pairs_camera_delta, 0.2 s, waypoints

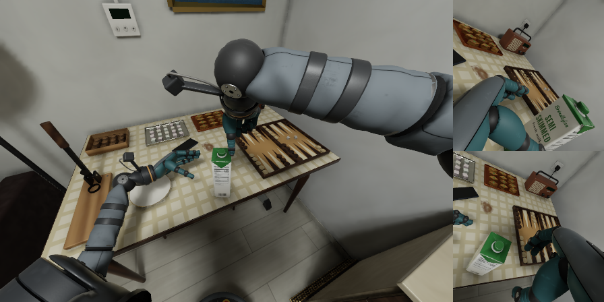R 19 -26 394, 0 74 68, 16 -67 73, 61, tips 15 9 124, 23 85 125, 7 84 125, -10 41 66, -22 39 60. L -119 45 555, 98 15 10, -3 68 -73, 96, tips 15 13 123, 21 -101 126, 4 -106 126, -13 -107 122, -28 -104 102. Camera 581, 0 -74 -68

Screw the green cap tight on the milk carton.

R: position x=+0 y=+0 z=+0 grip=+1 thumb thumb_x=+0 thumb_y=+0 thumb_z=+0 middle middle_x=+0 middle_y=+0 middle_z=+0 ring ring_x=+0 ring_y=+0 ring_z=+0 little little_x=+0 little_y=+0 little_z=+0 | L: position x=-24 y=-8 z=-5 rotation rx=+0.0 ry=+0.1 rz=+0.0 thumb thumb_x=+0 thumb_y=+0 thumb_z=+0 index index_x=+0 index_y=-4 index_z=-2 middle middle_x=+0 middle_y=+0 middle_z=+0 ring ring_x=+0 ring_y=+1 ring_z=-1 little little_x=+0 little_y=+0 little_z=+0
